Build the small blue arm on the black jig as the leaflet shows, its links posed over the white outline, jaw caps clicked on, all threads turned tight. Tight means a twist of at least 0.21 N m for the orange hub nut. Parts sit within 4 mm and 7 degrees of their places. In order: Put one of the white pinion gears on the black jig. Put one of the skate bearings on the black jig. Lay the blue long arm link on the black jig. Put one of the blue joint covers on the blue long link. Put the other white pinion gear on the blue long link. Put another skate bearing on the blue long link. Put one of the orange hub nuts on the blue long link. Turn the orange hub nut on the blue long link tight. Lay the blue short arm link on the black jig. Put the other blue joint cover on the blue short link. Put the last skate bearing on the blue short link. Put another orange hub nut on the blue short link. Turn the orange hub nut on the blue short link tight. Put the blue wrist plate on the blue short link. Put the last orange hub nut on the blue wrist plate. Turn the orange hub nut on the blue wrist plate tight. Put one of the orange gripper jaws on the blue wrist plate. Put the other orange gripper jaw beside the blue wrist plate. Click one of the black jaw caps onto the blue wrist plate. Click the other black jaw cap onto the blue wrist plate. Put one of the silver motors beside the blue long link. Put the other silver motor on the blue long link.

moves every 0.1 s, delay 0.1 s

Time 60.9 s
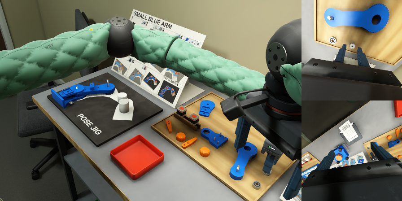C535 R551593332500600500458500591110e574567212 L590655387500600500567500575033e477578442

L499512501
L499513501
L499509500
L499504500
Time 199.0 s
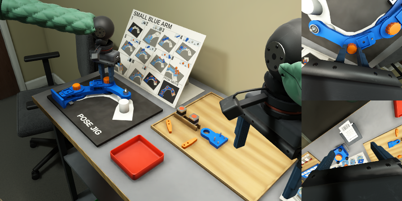C535 R551593332500600500458500591110e574568211 L459647493500600501416500554031e335565487

L499499499500555500500
L499499499500555501500e508501502
L499499499500555501500
L500499499500555500500e507501502
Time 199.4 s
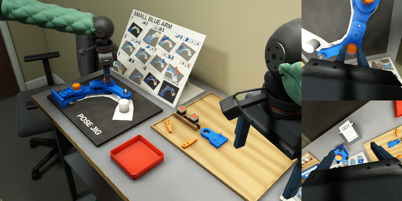C535 R551593332500600500458500591110e574568211 L459647493500600500484500599031e335566487

L499499499500555500500
L499499499500554500500e507502502
L499499499500555500500
L499499499500556500500e508502502
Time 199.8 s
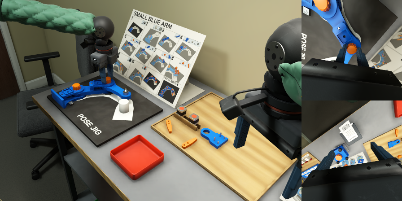C535 R551593332500600500458500591110e574568212 L459647493500600500562500578031e334567487

L499499499500555501500
L499499499500556500500e507502502
L499499499500554500500
L499499499500554501500e508500502
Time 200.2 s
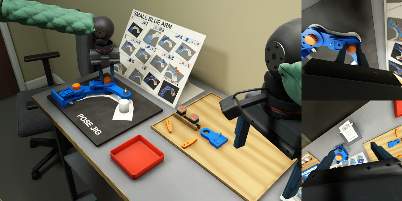C535 R551593332500600500458500591110e574568212 L459647493500600500600500504031e334568488

L499499499500554501500
L500499499500555500500e507500502
L499499499500548500500
L499499499500540500500
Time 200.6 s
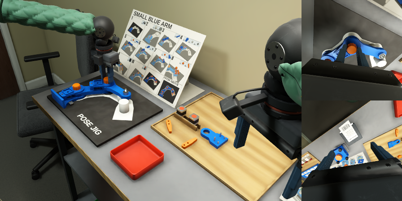C535 R551593332500600500458500591110e574568212 L459647493500600500571500430031e334569488

L499499499500528500500
L499499499500518500510e509499502
L499499499500509500509
hold
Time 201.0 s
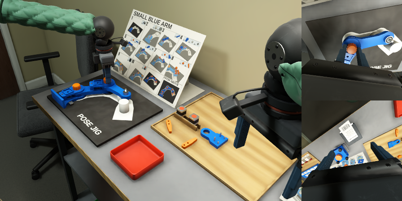C535 R551593332500600500458500591110e574568212 L459647493500600500533500405031e334569488

hold
L500498499501497500500
L500498499501487500500
L500498499500474500500
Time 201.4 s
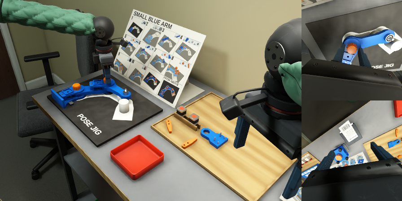C535 R551593332500600500458500591110e574568211 L459647493500600500532500405040e334569488

L499498499500461500500e507497501
L499499500500450500500
L500498500500447500500e508499502
L499498499500446500500
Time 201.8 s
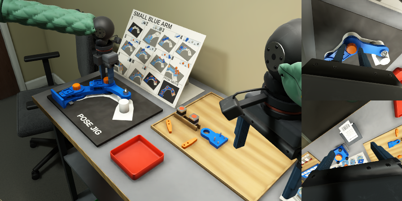C535 R551593332500600500458500591110e574568212 L459647493500600500578500437040e334569488

L499498499500445500500e505496501
L499499499500445500500
L500498499501446500500e508498502
L499499499500445500500
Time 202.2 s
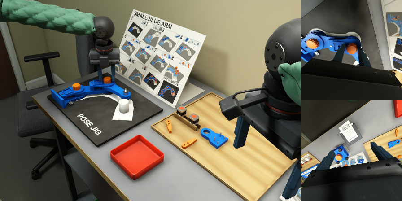C535 R551593332500600500458500591110e574568212 L459647493500600500599500514040e335568488

L499499500500446499500e506497501
L499499500500445500500
L500498499500445500500e506496501
L499499499500447500500
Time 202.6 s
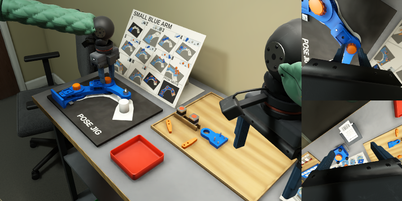C535 R551593332500600500458500591110e574568212 L459647493500600500555500584040e335567488

L499498499500446500500
L499498499500445500500e508498502
L499499499500446500500
L499498499500445500500e507495501
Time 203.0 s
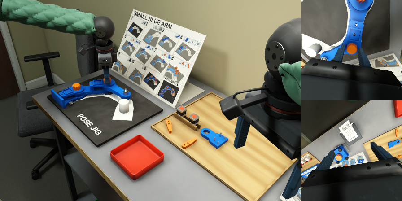C535 R551593332500600500458500591110e574568212 L459647493500600500476500597040e335566487

L499499499500445500500
L500498500501446500500e507499502
L499499500500446500500e507496501
L499499499500446499500
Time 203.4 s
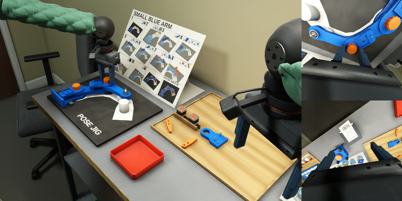C535 R551593332500600500458500591110e574568212 L459647493499600500411499546040e335565487

L499498499500445499500
L499498499500447500500e508498502
L499499499500452500500
L500498499501460500500e506495501
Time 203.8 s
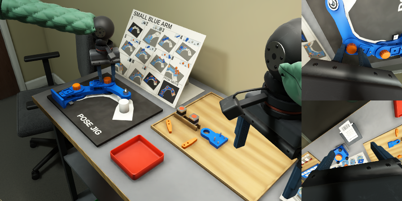C535 R551593332500600500458500591110e574568212 L459647493500600500403500477040e335564487

L499499499500472500500
L500498499500483500460
L499499500500491500500
L499499500500496500500
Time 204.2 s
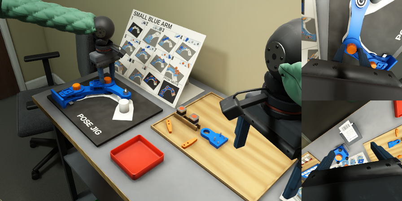C535 R551593332500600500458500591110e574568212 L459647493500600500428500430040e336563487

hold
hold
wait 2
L499499499500513500500
L499499499500528500500e506500502
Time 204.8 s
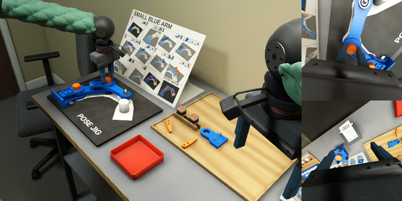C535 R551593332500600500458500591110e574568212 L459647493500600500433500426030e336563487

L499499499500541500500
L499499500500549500500e506502502
L499499500500551500500
L499499500500552500500e507502502
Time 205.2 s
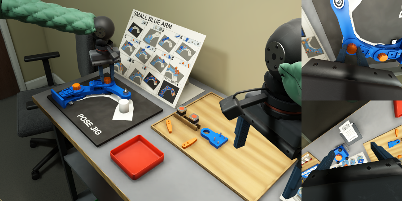C535 R551593332500600500458500591110e574568212 L459647493500600500403500476030e335564487

L499499500500553500500
L500499500500553500500e506501502
L500499500500553500500
L500499500500553500500e507502502
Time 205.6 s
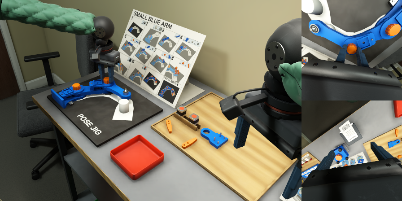C535 R551593332500600500458500591110e574568212 L459647493500600500415500552030e335565487

L500499499500553500500
L500499499500553500500e507502502
L500499499500553500500
L500499499500553500500e507501502
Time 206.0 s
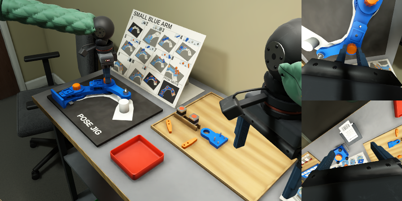C535 R551593332500600500458500591110e574568212 L459647493500600500479500598030e335566487

L500499499500552500500
L500499499500552500500e507502502
L500499499500554500500
L500499498500553500500e507501502
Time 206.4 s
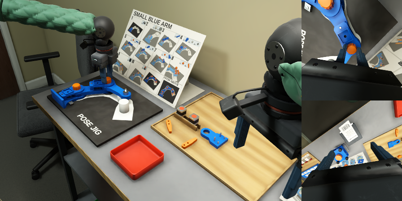C535 R551593332500600500458500591110e574568212 L459647493499600500556500583030e335567488

L500499498500554500500
L500499498499551500500e507501502
L500499498499545500500
L500499498500538500500
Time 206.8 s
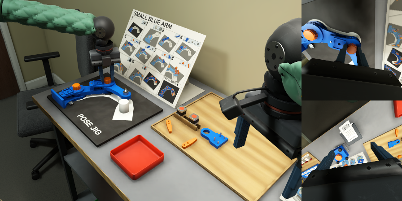C535 R551593332500600500458500591110e574568212 L459647493500600501596500527030e335568488

L499499499500526500500e505498501
L500499499500514500500
L500499499500506500500
hold
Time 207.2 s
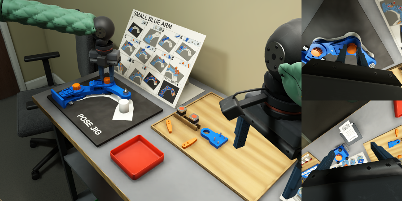C535 R551593332500600500458500591110e574569212 L459647493500600500597501478029e335568488

hold
L499499499500506500500
L499499499500512500500
L499499499500517500500
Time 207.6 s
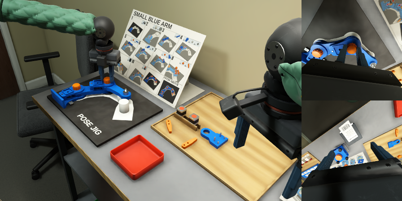C535 R551593332500600500458500591110e574568212 L459647493500600500596500473029e335568488

L500499499500520500500
L500499499500518500500
L500499499500514500500
L500499499500509500500
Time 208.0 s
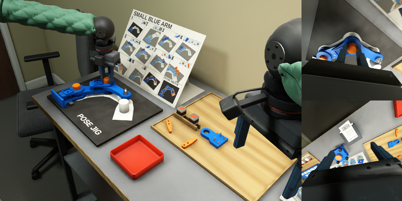C535 R551593332500600500458500591110e574568212 L459647493500600500587501450029e334569488

hold
hold
L500499499500501500510
hold
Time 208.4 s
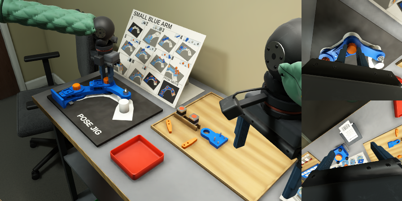C535 R551593332500600500458500591110e574568212 L459647493499600500583501444029e334569488

hold
hold
hold
L499494499
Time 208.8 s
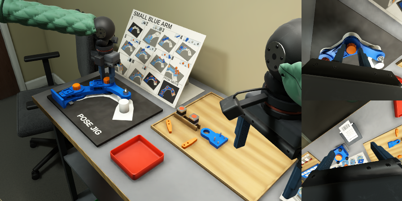C535 R551593332500600500458500591110e574568212 L459647493499600500583501444039e335569488

L499490499e505495501
L501483498e507493501
L505479495500498500515e508491501
L515485489500494500500e520492504
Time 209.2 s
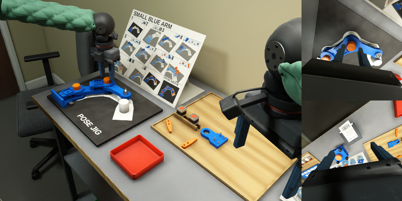C535 R551593332500600500458500591110e574568212 L460642493500600500583501444039e335567488

L526492482500489500500e532490506
L537496474500484500500e545490508
L545498468500481500500e554490508
L549498464500480499500e558489506
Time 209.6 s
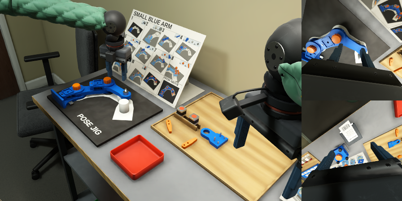C535 R551593332500600500458500591110e574568212 L473639484499600500592501461054e346563489

L550499463500479499500e563489503
L549498464500480500500e563489500
L549498465500480500500e565491497
L550499465500479499500e563494495
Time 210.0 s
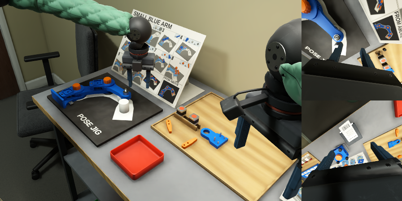C535 R551593332500600500458500591110e574568212 L495639468499600500600501491054e370557490

L549499465500479499500e562495492
L549498464500479499500e563496489
L550499464500479499500e563497486
L548499466500480499500e561497483
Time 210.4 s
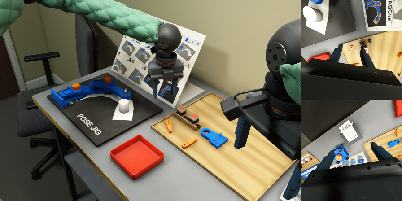C535 R552593332500600500458500591110e574568212 L518639452499600500597500523054e397553487

L549499466500479499500e560500481
L548499466500479499500e560502478
L546502467500481499500e557505477
L539509472500484499500e550509479
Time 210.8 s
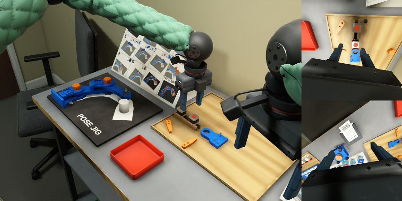C535 R551593332500600500458500591110e574568212 L540640437500600500585500553054e421551479

L530517479500487499500e542514482
L520523485500491499500e532518487
L511525491500494499500e524519491
L505523496e516518495
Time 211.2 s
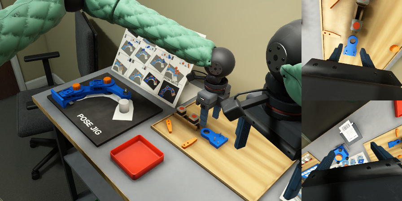C535 R552593332500600500458500591110e574568212 L553649428500600501574500567054e438554471

L501517499e512516497
L499509500500500500500
L498504500
hold
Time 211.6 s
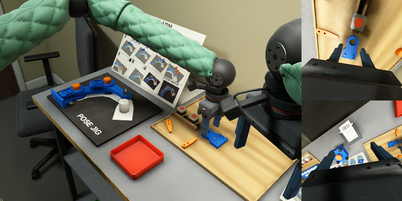C535 R551593332500600500458500591110e574568212 L554656428500600500573500568054e441558470

hold
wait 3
L498498500
L497498501
hold
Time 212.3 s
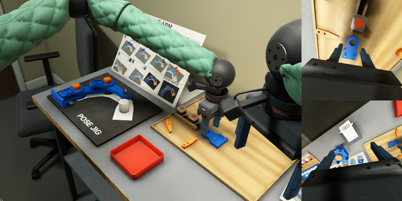C535 R551593332500600500458500591110e574568212 L553656428500600500573500568054e441559470

hold
hold
L499503500500501500500
L499508500499502499500
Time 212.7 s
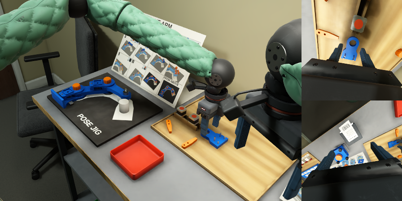C535 R551593332500600500458500591110e574568212 L553656428500600500573500568054e441559470

L499510500
L499511501500501500500
L499509500
L499506500
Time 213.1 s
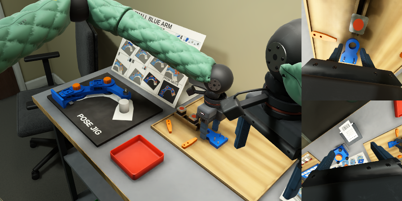C535 R551593332500600500458500591110e574568212 L553661428500600500575500566054e441562471

hold
L498499500
L498498500500500500460
L498498500500500500460
L499498500500500500460
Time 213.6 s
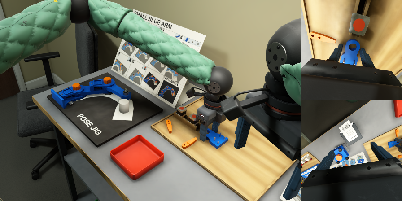C535 R551593332500600500458500591110e574568212 L553662428500600500575500566054e441563471

L499499500500500499460e506503497
L499499500500500499490
L498499500500500500490
L498499500500500500490
